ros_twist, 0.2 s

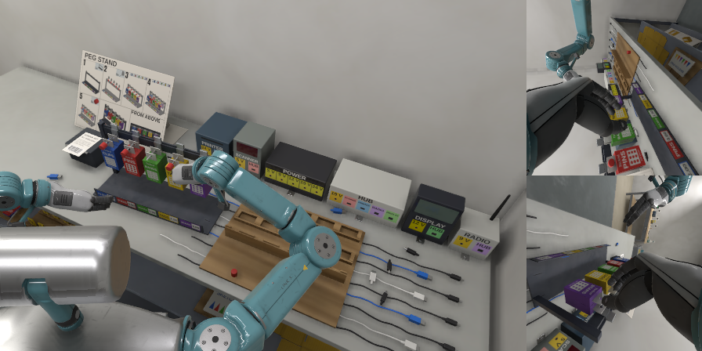R 570 -132 232, 73 -9 -68, 4 99 -10, 23, tips 15 28 124, 22 66 125, 4 66 125. L 504 116 187, 69 -24 -68, 24 97 -10, 24, tips 16 -28 125, 21 -66 126, 4 -66 125. Base. Camera -154 -297 948, 72 -2 -70, 1 -100 5

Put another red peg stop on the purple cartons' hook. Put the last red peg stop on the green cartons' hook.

right_twist: {linear: {x: 0.000, y: 0.000, z: 0.000}, angular: {x: 0.00, y: 0.00, z: 0.00}}
right_gripper: {position: 0.023}
right_thumb: {thumb_x: 0.000, thumb_y: 0.000, thumb_z: 0.000}
right_index: {index_x: 0.000, index_y: 0.000, index_z: 0.000}
right_middle: {middle_x: 0.000, middle_y: 0.000, middle_z: 0.000}
left_twist: {linear: {x: 0.000, y: 0.000, z: 0.000}, angular: {x: 0.00, y: 0.00, z: 0.00}}
left_gripper: {position: 0.024}
left_thumb: {thumb_x: 0.000, thumb_y: 0.000, thumb_z: 0.000}
left_index: {index_x: 0.000, index_y: 0.000, index_z: 0.000}
left_middle: {middle_x: 0.000, middle_y: 0.000, middle_z: 0.000}
cmd_vel: {linear: {x: 0.021, y: -0.043}, angular: {z: -0.16}}
